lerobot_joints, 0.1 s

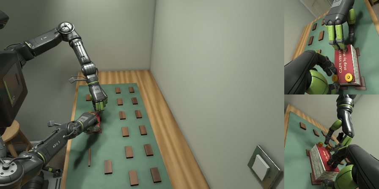R joints 73 60 -98 124 42 -13 30, 412 -63 883, 23 40 -89, 44 77 46, 34, tips 15 22 124, 24 71 125, 6 71 125, -10 40 66, -21 39 59. L joints 113 32 -127 109 98 -25 5, 450 43 902, 0 1 -100, -42 91 1, 21, tips 16 -29 124, 23 -65 126, 6 -65 125, -10 -40 66, -22 -39 59. Torso joints 380. Base. Camera 482 -881 1587, 19 82 -53, 98 -19 6
{"right_j1.pos": 73.3, "right_j2.pos": 59.8, "right_j3.pos": -98.3, "right_j4.pos": 124.1, "right_j5.pos": 41.7, "right_j6.pos": -13.4, "right_j7.pos": 30.3, "right_grip.pos": 35, "right_thumb_x.pos": 14.7, "right_thumb_y.pos": 22.5, "right_thumb_z.pos": 124.1, "right_index_x.pos": 24.0, "right_index_y.pos": 71.2, "right_index_z.pos": 125.3, "right_middle_x.pos": 6.3, "right_middle_y.pos": 71.3, "right_middle_z.pos": 125.0, "right_ring_x.pos": -9.8, "right_ring_y.pos": 40.4, "right_ring_z.pos": 66.0, "right_little_x.pos": -21.4, "right_little_y.pos": 39.3, "right_little_z.pos": 59.3, "left_j1.pos": 112.6, "left_j2.pos": 32.3, "left_j3.pos": -126.9, "left_j4.pos": 109.0, "left_j5.pos": 97.8, "left_j6.pos": -25.1, "left_j7.pos": 5.3, "left_grip.pos": 22, "left_thumb_x.pos": 15.7, "left_thumb_y.pos": -28.9, "left_thumb_z.pos": 124.0, "left_index_x.pos": 23.4, "left_index_y.pos": -65.1, "left_index_z.pos": 125.6, "left_middle_x.pos": 6.1, "left_middle_y.pos": -64.8, "left_middle_z.pos": 124.8, "left_ring_x.pos": -9.8, "left_ring_y.pos": -40.0, "left_ring_z.pos": 65.6, "left_little_x.pos": -21.6, "left_little_y.pos": -39.3, "left_little_z.pos": 59.2, "t1.pos": 379.9, "forward.pos": 0.0, "left.pos": 0.0, "turn_left.pos": 0.0}

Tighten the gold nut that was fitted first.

{"right_j1.pos": 73.2, "right_j2.pos": 59.4, "right_j3.pos": -98.8, "right_j4.pos": 123.7, "right_j5.pos": 41.9, "right_j6.pos": -13.8, "right_j7.pos": 30.2, "right_grip.pos": 34, "right_thumb_x.pos": 14.9, "right_thumb_y.pos": 22.3, "right_thumb_z.pos": 124.1, "right_index_x.pos": 24.0, "right_index_y.pos": 71.2, "right_index_z.pos": 125.3, "right_middle_x.pos": 6.3, "right_middle_y.pos": 69.2, "right_middle_z.pos": 125.2, "right_ring_x.pos": -9.8, "right_ring_y.pos": 40.4, "right_ring_z.pos": 66.1, "right_little_x.pos": -21.4, "right_little_y.pos": 39.5, "right_little_z.pos": 59.3, "left_j1.pos": 113.8, "left_j2.pos": 31.8, "left_j3.pos": -127.7, "left_j4.pos": 113.0, "left_j5.pos": 77.0, "left_j6.pos": -27.2, "left_j7.pos": 36.6, "left_grip.pos": 22, "left_thumb_x.pos": 16.0, "left_thumb_y.pos": -29.0, "left_thumb_z.pos": 124.0, "left_index_x.pos": 23.4, "left_index_y.pos": -64.8, "left_index_z.pos": 125.7, "left_middle_x.pos": 6.2, "left_middle_y.pos": -64.0, "left_middle_z.pos": 124.7, "left_ring_x.pos": -9.8, "left_ring_y.pos": -40.3, "left_ring_z.pos": 65.4, "left_little_x.pos": -21.6, "left_little_y.pos": -39.3, "left_little_z.pos": 59.2, "t1.pos": 380.8, "forward.pos": 0.0, "left.pos": -0.1, "turn_left.pos": 0.0}
